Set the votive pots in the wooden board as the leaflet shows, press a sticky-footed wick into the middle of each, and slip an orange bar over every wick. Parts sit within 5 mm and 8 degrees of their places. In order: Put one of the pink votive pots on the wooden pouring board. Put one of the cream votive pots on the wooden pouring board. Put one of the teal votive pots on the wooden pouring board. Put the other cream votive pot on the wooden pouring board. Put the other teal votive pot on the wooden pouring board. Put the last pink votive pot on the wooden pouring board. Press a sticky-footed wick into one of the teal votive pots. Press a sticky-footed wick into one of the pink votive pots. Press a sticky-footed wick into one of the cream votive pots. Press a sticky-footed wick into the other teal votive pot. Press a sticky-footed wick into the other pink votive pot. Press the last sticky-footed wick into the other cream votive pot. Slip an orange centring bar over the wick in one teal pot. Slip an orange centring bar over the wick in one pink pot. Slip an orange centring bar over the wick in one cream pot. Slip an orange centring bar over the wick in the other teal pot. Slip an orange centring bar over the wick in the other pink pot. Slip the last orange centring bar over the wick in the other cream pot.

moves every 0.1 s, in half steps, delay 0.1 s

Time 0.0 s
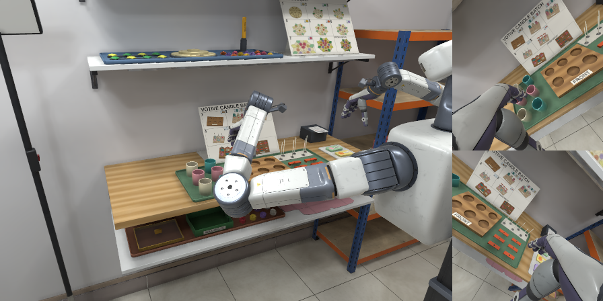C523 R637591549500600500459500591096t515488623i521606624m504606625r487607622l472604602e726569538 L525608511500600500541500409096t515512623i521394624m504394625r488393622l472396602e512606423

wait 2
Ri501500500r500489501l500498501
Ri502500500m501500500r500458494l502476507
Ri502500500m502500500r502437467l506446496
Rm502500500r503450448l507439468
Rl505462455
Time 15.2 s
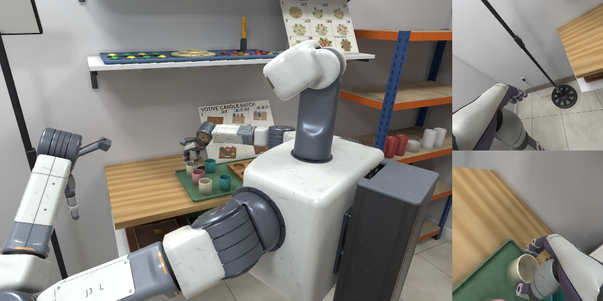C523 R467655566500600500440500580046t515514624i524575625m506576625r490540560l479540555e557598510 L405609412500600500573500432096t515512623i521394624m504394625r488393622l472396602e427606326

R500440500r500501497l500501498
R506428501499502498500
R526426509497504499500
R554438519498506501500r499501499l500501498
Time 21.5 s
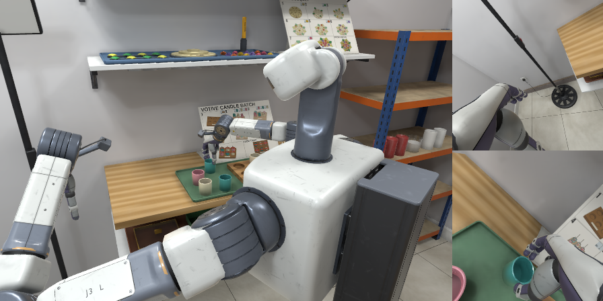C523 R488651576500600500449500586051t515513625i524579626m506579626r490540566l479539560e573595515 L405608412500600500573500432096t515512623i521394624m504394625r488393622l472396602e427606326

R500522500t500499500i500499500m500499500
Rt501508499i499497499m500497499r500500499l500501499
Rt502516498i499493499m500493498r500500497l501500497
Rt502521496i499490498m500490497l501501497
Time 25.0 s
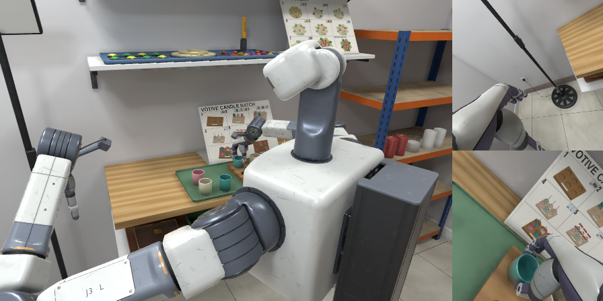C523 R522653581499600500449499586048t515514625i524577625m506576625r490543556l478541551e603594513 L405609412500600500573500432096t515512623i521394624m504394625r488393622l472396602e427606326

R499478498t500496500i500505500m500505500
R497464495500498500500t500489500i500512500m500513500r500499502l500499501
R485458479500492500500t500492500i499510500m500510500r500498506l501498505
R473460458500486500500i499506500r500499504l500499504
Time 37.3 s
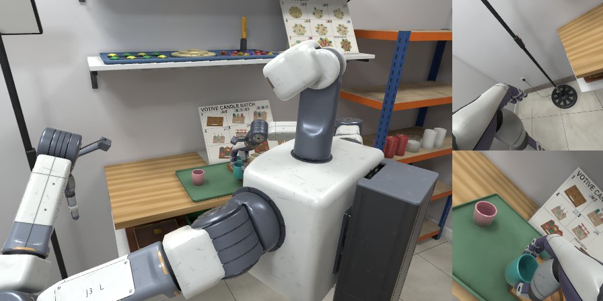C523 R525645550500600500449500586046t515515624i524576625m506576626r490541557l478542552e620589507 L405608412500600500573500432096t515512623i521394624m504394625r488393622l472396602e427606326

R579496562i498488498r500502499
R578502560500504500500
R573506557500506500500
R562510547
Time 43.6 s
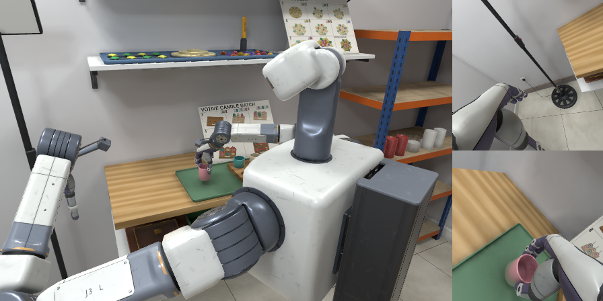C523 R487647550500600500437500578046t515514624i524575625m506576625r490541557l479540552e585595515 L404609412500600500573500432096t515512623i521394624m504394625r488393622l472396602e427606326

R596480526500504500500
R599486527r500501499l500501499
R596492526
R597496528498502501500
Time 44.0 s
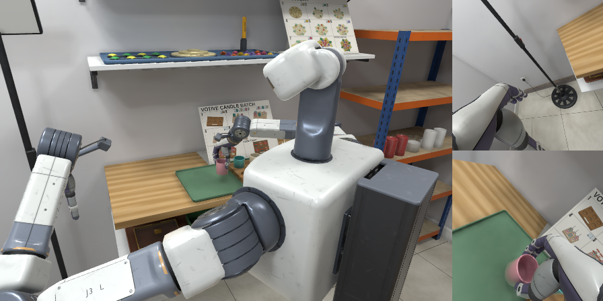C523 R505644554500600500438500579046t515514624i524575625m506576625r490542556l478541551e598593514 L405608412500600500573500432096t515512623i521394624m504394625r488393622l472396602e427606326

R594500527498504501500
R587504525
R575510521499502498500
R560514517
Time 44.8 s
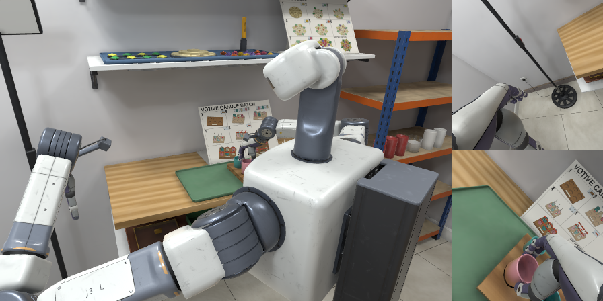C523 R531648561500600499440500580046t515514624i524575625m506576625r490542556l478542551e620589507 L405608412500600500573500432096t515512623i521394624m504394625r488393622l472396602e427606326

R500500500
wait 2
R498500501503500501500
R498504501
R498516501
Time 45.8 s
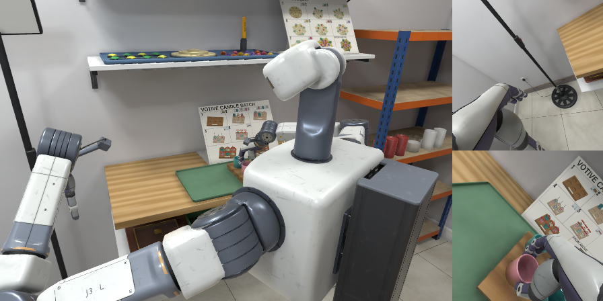C523 R531652562500600501440499580046t515514624i524575625m506576625r490542556l478542551e620590507 L405608412500600500573500432096t515512623i521394624m504394625r488393622l472396602e427606326

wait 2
Rt501512499i499494499m500494499
R500498500t499500500i500499500m500499500
R500496500t500498500i500502500m500502500
R499492498t500496500i500504500m500504500
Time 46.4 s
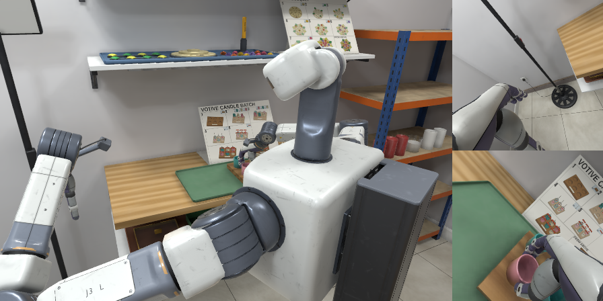C523 R531652562500600501440499580049t514512625i525576626m506576625r490542556l478542551e620591507 L405608412500600500573500432096t515512623i521394624m504394625r488393622l472396602e427606326

R499484498t501491500i500513500m500511500r500499502l500499501
R500476500t501490500i499513500m500512500r500497503l501497503
R500464500t500495500i499509500m500508500r500499506l501498505
R500456500i499502500r500499504
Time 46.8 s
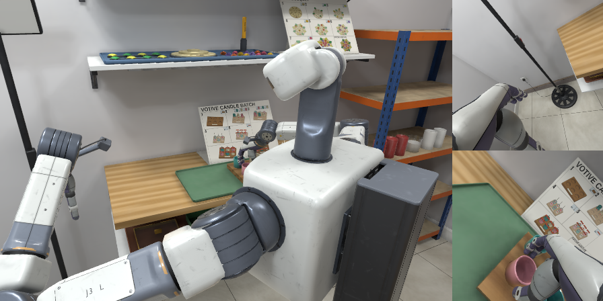C523 R531650561500600501440499580067t515504625i524587626m506586626r490541558l478540552e620590507 L405608412500600500573500432096t515512623i521394624m504394625r488393622l472396602e427606326

R500458500t500501500r500500503l500500502
R500468500t500501500r500500502l500500502
R500482500r500500502
Rr500500502
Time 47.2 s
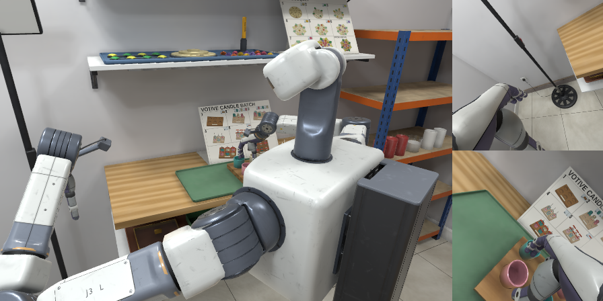C523 R531641561500600501440499580070t515504625i523589626m506589625r490540563l478539557e621588507 L405608412500600500573500432096t515512623i521394624m504394625r488393622l472396602e427606326

Rr500500502l501500502
Rr500500502
R500500500l500500502
Ri500501500m500499500l500500501
Rt500496500i498505500m499487496
Rt500491500i495511500m499465480
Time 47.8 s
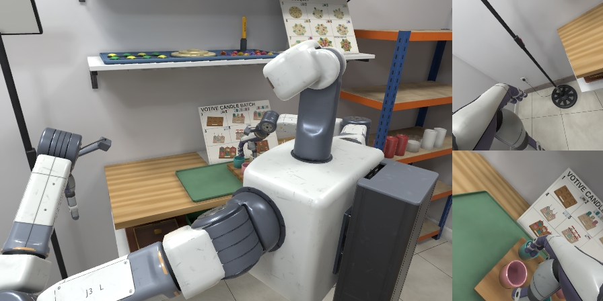C523 R531641561500600501440499580070t515503625i523591626m506585625r490540566l479539559e621588507 L405608412500600500573500432096t515512623i521394624m504394625r488393622l472396602e427606326

Rt500486499i493514499m500460462
Rt500488498i494510497m501471459
hold
hold
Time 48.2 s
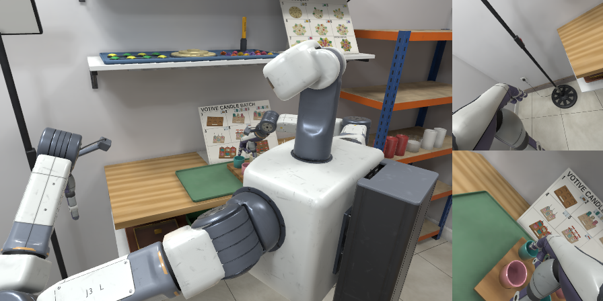C523 R531641561500600501440499580069t515489623i516602625m506544581r490540566l479539559e621588507 L405608412500600500573500432096t515512623i521394624m504394625r488393622l472396602e427606326

Rm500499494
Rm500500496
hold
R500496500t500511501i499495500
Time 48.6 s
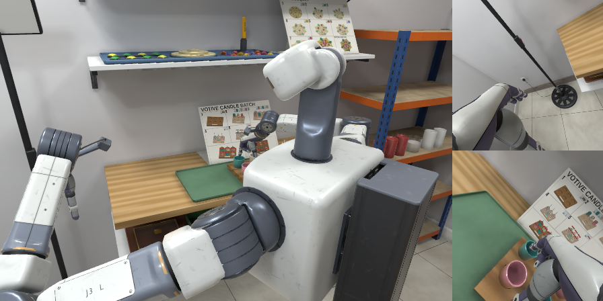C523 R531641561500600501440499580069t515488623i515601625m506543575r490540566l479539559e621588507 L405608412500600500573500432096t515512623i521394624m504394625r488393622l472396602e427606326

R500482500t500517501i499489500
R500466500t500516501i500491500
R500458500t500514500e503484501
R500460500t500514500i500492499
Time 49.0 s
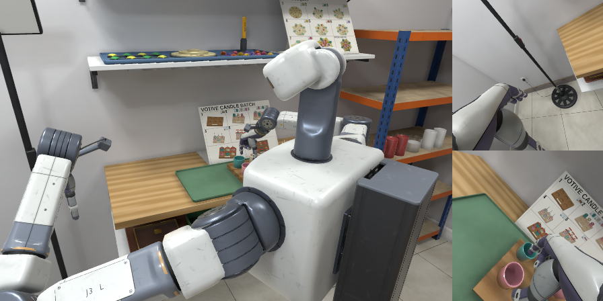C523 R531635561500600501440499580045t515506624i515590626m506543575r490540566l479539559e621587507 L405609412500600500573500432096t515512623i521394624m504394625r488393622l472396602e427606326

R500474500t500513500i500490499
R500490500t500511500i500489500
Rt500509500i500488500
Rt500508500i500488500
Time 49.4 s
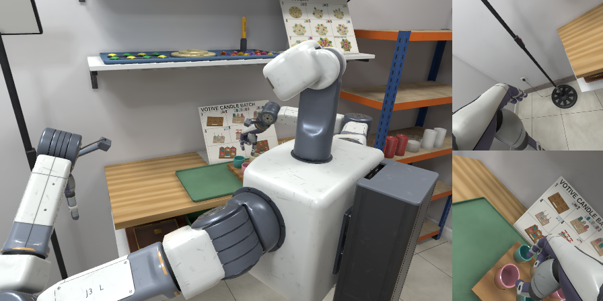C523 R531632562500600501440499580026t515520624i515579625m506543575r490540566l479539559e621586507 L405608412500600500573500432096t515512623i521394624m504394625r488393622l472396602e427606326

Rt500507500i500488500
Rt501503499i501495499m500500499
Rt500502500i500496500
Rt500503499i500495499 B499497500
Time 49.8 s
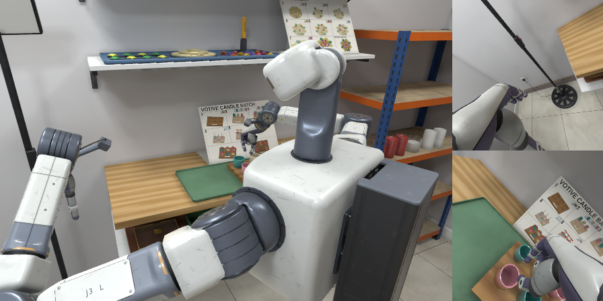C523 R531632562500600501440499580013t515527624i516567625m506543574r490540566l479539559e621586507 L405608412500600500573500432096t515512623i521394624m504394625r488393622l472396602e427606326

Rt501511498i501488497m500500497r500501498l500501498 B495489500
Rt500502500i500498500m500501500r500501500l501500500 B490477500
Rt501507498i501493498m500500499r500500499l500500499 B486466500
Rt499495502i499506502m500500502r500500501l500500501 B482457500
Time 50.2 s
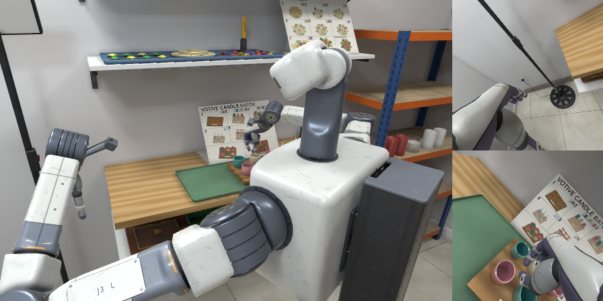C523 R539632565500600501440499580004t516533623i516560624m506544573r490541565l479539559e630586511 L412609415500600500573500432096t515512623i521394624m504394625r487393622l472396602e436606330

Rl500500501 B479450500
Rr500500501 B476444500
B475442500
B475440500
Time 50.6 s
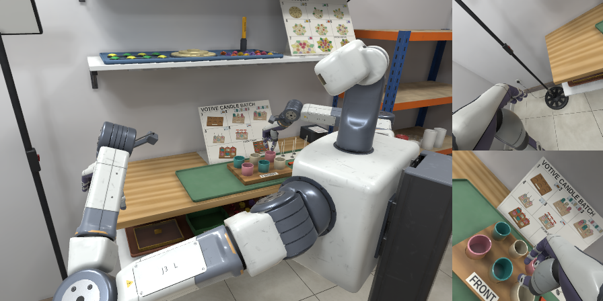C523 R562632576500600501440499580010t515529625i515564625m507543574r490540566l479539560e653586521 L436609426500600500573500432096t515512623i521394624m504394625r488393622l472396602e459606340

B476442500
B476445500
B479451500
B483458500
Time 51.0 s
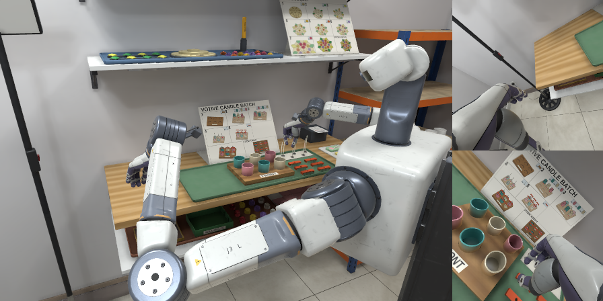C523 R584632585500600501440499580010t515528625i515564625m507543574r490540566l479539560e672586529 L458608436500600499573500432096t515512623i521394624m504394625r488393622l472396602e478606348

B487468500
B491479500
B495490500
hold
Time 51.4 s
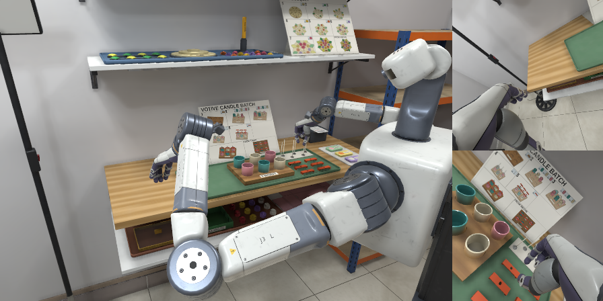C523 R597632591499600500440499580010t515528625i515564625m507543574r490540566l479539560e687586536 L471608442500600499573500432096t515512623i521394624m504394625r488393622l472396602e493606355

hold
hold
hold
hold
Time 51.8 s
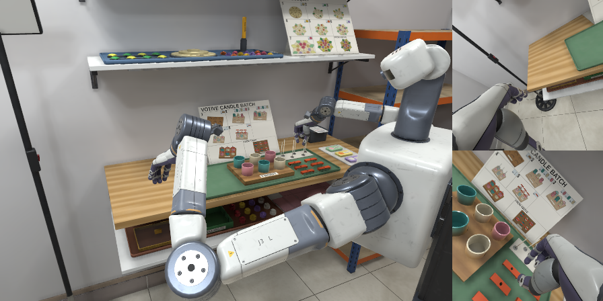C523 R596632591500600501440499580010t515528625i515564625m507543574r490540566l479539560e687586536 L470609441500600500573500432096t515512623i521394624m504394625r488393622l472396602e493606355

hold
hold
hold
hold
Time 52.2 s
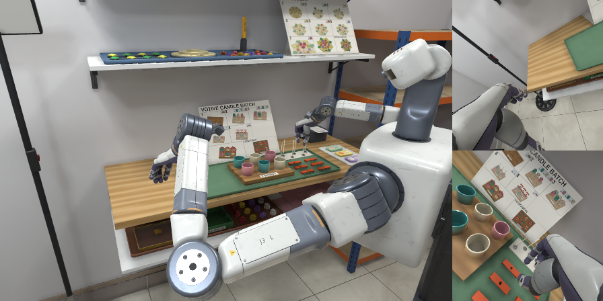C523 R596632591500600501440499580010t515528625i515564625m507543574r490540566l479539560e687586536 L470609441500600500573500432096t515512623i521394624m504394625r488393622l472396602e493606355

hold
R491502511
R477502526501500502500
R462504541502500503500
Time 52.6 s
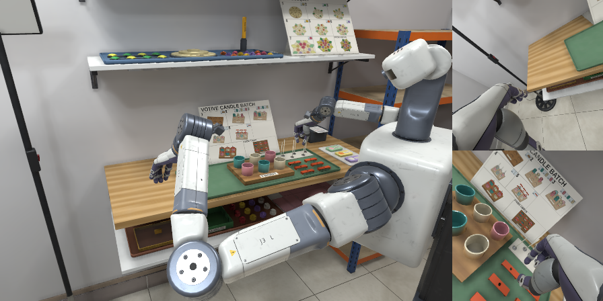C523 R594632593499600501440499580010t515528625i515564625m507543574r490540566l479539560e684586537 L470608441500600500573500432096t515512623i521394624m504394625r488393622l472396602e493606355

R455506551504500502500
R449508560505500504500
R447508563506500505500
R452510557505500504500
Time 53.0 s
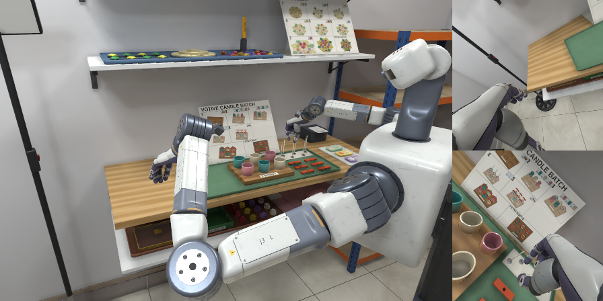C523 R586633603497600503440496580010t515528625i515565625m507543574r490540566l479539560e676588540 L470608441500600499573500432096t515512623i521394624m504394625r488393622l472396602e493606355

R461510546504500502500
R474512530
R487514516
R496510505
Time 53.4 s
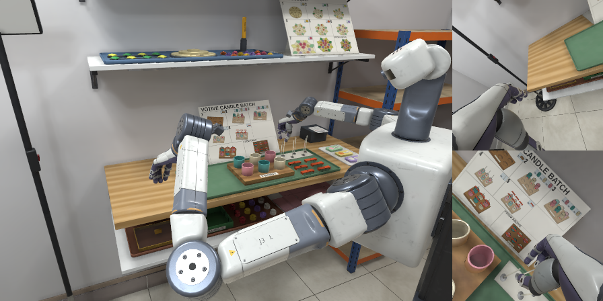C523 R579636612496600505440494580010t515528625i515565625m507543574r490540566l479539560e664590543 L470609441500600499573500432096t515512623i521394624m504394625r488393622l472396602e493606355

hold
hold
R500518500t500507500i500495500
R500534500503502501500
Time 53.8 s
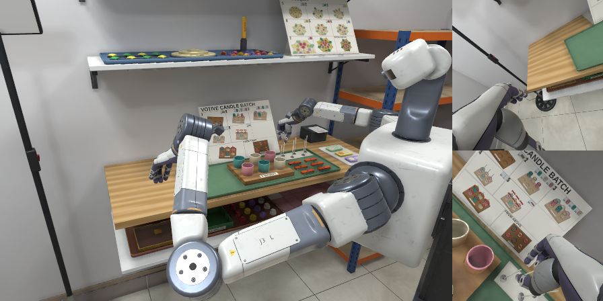C523 R578637612496600505440493580010t515529625i515564625m507543574r490540566l479539560e664590543 L470608441500600500573500432096t515512623i521394624m504394625r488393622l472396602e493606355

R501534502t500507500i500495500
R501522502500500500500t501506500i501495500
R500510500t500506500i500495500
Rt500506500i501495500
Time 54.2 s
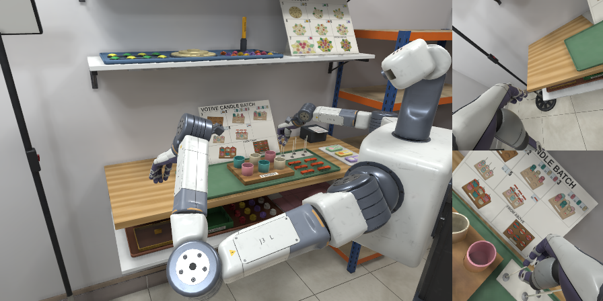C523 R579643612496600506440493580000t515537625i516558626m507543574r490540566l479539560e664592543 L470608441500600500573500432096t515512623i521394624m504394625r488393622l472396602e493606355

Rt500505500i501494500
Rt500503499i500496500
Rt500504498i500497498m500500499r500500499l500500499
Rm500500498r500500498l500500498
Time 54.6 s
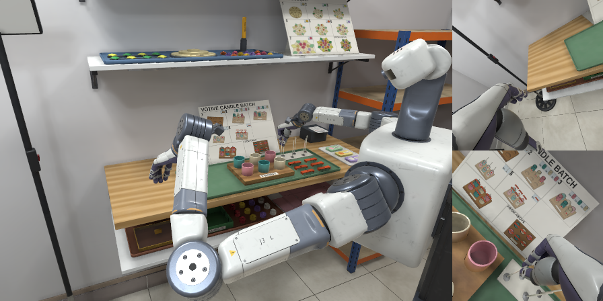C523 R578643612496600506440493580000t515540625i516555627m506543574r490540566l479539560e664593543 L470608441500600500573500432096t515512623i521394624m504394625r488393622l472396602e493606355

Rm500500497
R500490500t501503499r500500498
R500472500
R496450498
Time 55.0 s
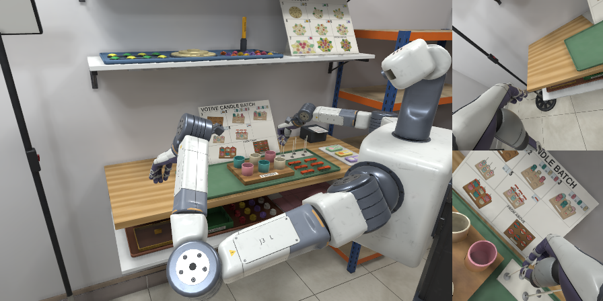C523 R579641612496600506440493580000t515541624i516555625m507543571r490540563l479539558e664592543 L470609441500600499573500432096t515512623i521394624m504394625r488393622l472396602e493606355

R485434493500498500500
R468428481500496500500
R440428466500496500500
R419440454500496500500
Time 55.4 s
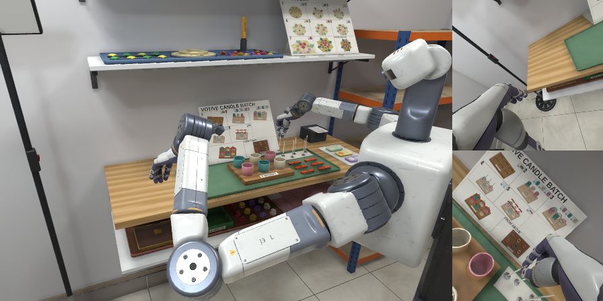C523 R572627608496600506439493579000t515541624i516555625m507543571r490540563l479539558e660588544 L470608441500600499573500432096t515512623i521394624m504394625r488393622l472396602e493606355

R409452449
R405466447500498500500
R404476445500496500500e431482502
R404486445
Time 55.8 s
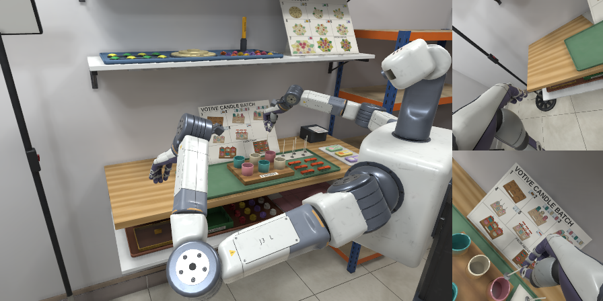C523 R555619599495600506437493578000t515541624i516555625m507543571r490540563l479539558e651586545 L470609441500600499573500432096t515512623i521394624m504394625r488393622l472396602e493606355

R401492444500496500500
R401502444
R408512447500498500500
R419522454500498500500
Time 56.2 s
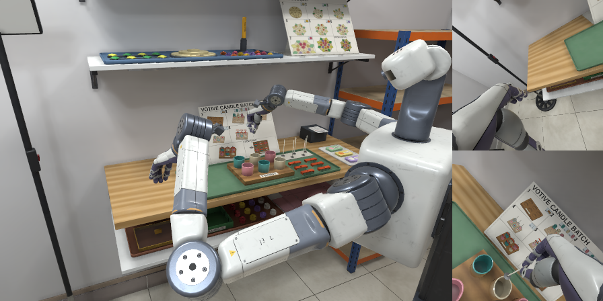C523 R535618588496600505436493576000t515541624i516555625m507543571r490540563l479539558e635583544 L470608441500600499573500432096t515512623i521394624m504394625r488393622l472396602e493606356

R437530465
R457532476501498502500
R477530487
R491522494
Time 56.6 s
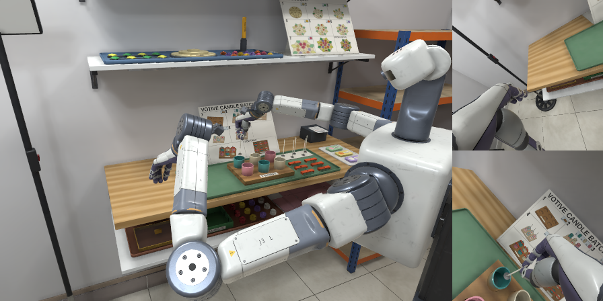C523 R523624581495600506435493575000t515541624i516555625m507543571r490540563l479539558e623585541 L470609441500600499573500432096t515512623i521394624m504394625r488393622l472396602e493606356

hold
hold
hold
R502514499499500498500
R502530499496500498500
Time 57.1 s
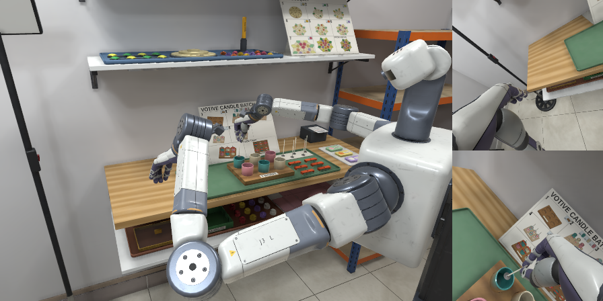C523 R523626581495600506435492575000t515541624i516555625m507543571r490540563l479539558e622587541 L470608441500600500573500432096t515512623i521394624m504394625r488393622l472396602e493606355

R502546499
R500552500
R502550499
R500540500
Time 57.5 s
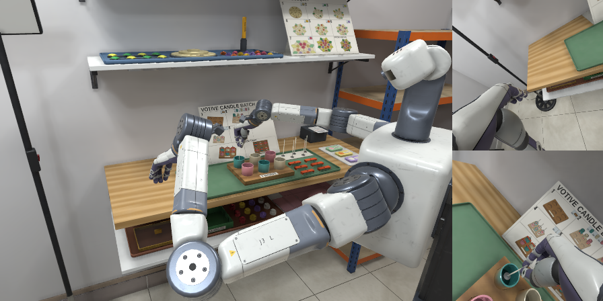C523 R523636581496600504434494575000t515541624i516555625m507543571r490540563l479539558e622591541 L470609441500600500573500432096t515512623i521394624m504394625r488393622l472396602e493606355

R500528500
R499518498
R500508500
hold
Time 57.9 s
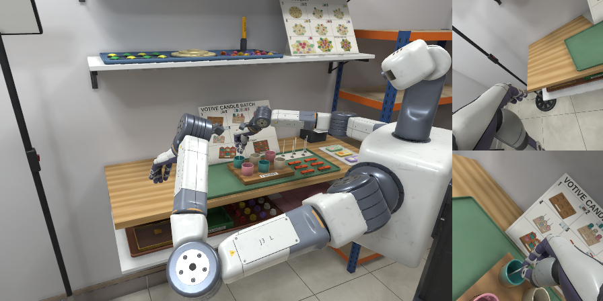C523 R523641581496600504434494575000t515541624i516555625m507543571r490540563l479539558e622593541 L470608441500600500573500432096t515512623i521394624m504394625r488393622l472396602e493606355

hold
Rt500502500i500498500l500500499
Rt500501500i500499500l500500499
Rt500499500i500501500l500500501
Rt500497500i500503500l500500501
Rt500495500i499505500
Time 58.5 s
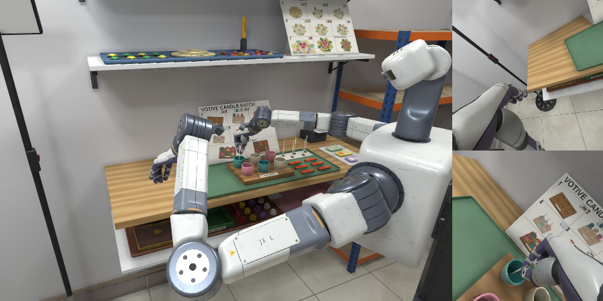C523 R523641581496600504434494575000t515540625i516556626m507543571r490540563l478539558e622593541 L470608441500600500573500432096t515512623i521394624m504394625r488393622l472396602e493606355

Rt500488500i499510500m500500501r500500501
Ri499507500m500500502r500500502l501500501
Rm500500502
Rm500500502r500500502
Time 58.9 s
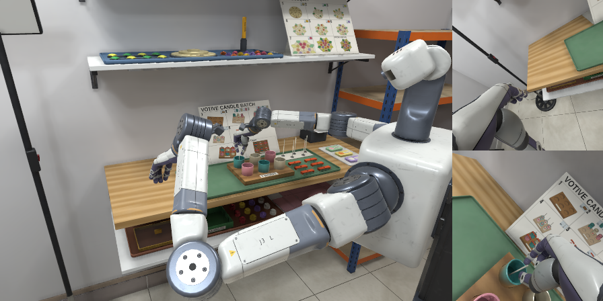C523 R523641581496600504434494575009t515530625i515565625m507543573r490540564l479539558e622593541 L470608441500600500573500432096t515512623i521394624m504394625r488393622l472396602e493606355

Rl500500501
R500496500
R500480500
R504464502
